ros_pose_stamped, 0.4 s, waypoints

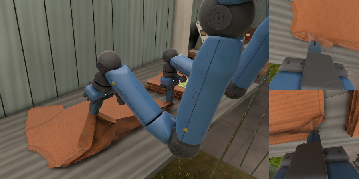R 490 -181 70, -6 0 -100, 1 -100 0, 4. L 488 285 197, 43 0 -90, 0 -100 0, 3. Base. Camera -168 752 652, 63 -65 -42, -72 -70 0
right_pose: {position: {x: 0.4896, y: -0.1809, z: 0.0699}, orientation: {x: 1.000, y: 0.004, z: -0.029, w: 0.002}}
right_gripper: {position: 0.0042}
left_pose: {position: {x: 0.4878, y: 0.2847, z: 0.1973}, orientation: {x: -0.976, y: -0.002, z: -0.218, w: 0.001}}
left_gripper: {position: 0.0035}
base: {forward: 0.0000, left: 0.0000, turn_left: 0.000}

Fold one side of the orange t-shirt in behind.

right_pose: {position: {x: 0.5086, y: -0.1817, z: 0.0628}, orientation: {x: 0.998, y: 0.004, z: -0.060, w: -0.001}}
right_gripper: {position: 0.0061}
left_pose: {position: {x: 0.5250, y: 0.2851, z: 0.1725}, orientation: {x: -0.982, y: -0.005, z: -0.187, w: 0.001}}
left_gripper: {position: 0.0029}
base: {forward: 0.0001, left: 0.0000, turn_left: 0.000}
